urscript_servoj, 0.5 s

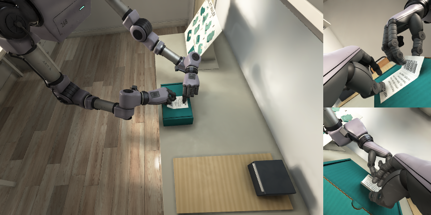R joints -4 1 94 -125 40 121, 505 -70 897, 42 30 -86, 73 46 51, 19, tips 15 28 124, 22 62 125, 5 62 125, -11 40 62, -27 38 55. L joints 39 -5 24 -99 71 67, 583 -50 893, 9 -64 -76, -15 75 -65, 6, tips 16 -32 124, 22 -64 125, 5 -43 75, -11 -39 66, -27 -37 60. Torso joints 673. Base. Camera 671 -522 1559, -24 50 -83, 94 32 -8
servoj([-0.0669, 0.0099, 1.6368, -2.1881, 0.6938, 2.1125]) # right
rq_move(206) # right
set_thumb([0.015, 0.028, 0.124]) # right
set_index([0.022, 0.062, 0.125]) # right
set_middle([0.005, 0.062, 0.125]) # right
set_ring([-0.011, 0.040, 0.062]) # right
set_little([-0.027, 0.038, 0.055]) # right
servoj([0.6726, -0.0930, 0.4188, -1.7346, 1.2423, 1.1735]) # left
rq_move(238) # left
set_thumb([0.016, -0.032, 0.124]) # left
set_index([0.022, -0.064, 0.125]) # left
set_middle([0.005, -0.043, 0.075]) # left
set_ring([-0.011, -0.039, 0.066]) # left
set_little([-0.027, -0.037, 0.060]) # left
set_torso([0.673])
set_base([0.000, 0.000, 0.0000])

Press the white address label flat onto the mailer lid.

servoj([0.0098, 0.0158, 1.7456, -2.5650, 0.9874, 2.5015]) # right
rq_move(201) # right
set_thumb([0.016, 0.027, 0.125]) # right
set_index([0.022, 0.063, 0.125]) # right
set_middle([0.005, 0.063, 0.125]) # right
set_ring([-0.011, 0.040, 0.065]) # right
set_little([-0.027, 0.037, 0.059]) # right
servoj([0.6706, -0.0927, 0.4091, -1.7335, 1.2380, 1.1616]) # left
rq_move(188) # left
set_thumb([0.011, -0.014, 0.126]) # left
set_middle([0.005, -0.044, 0.075]) # left
set_little([-0.027, -0.037, 0.059]) # left
set_base([0.000, 0.000, -0.0001])
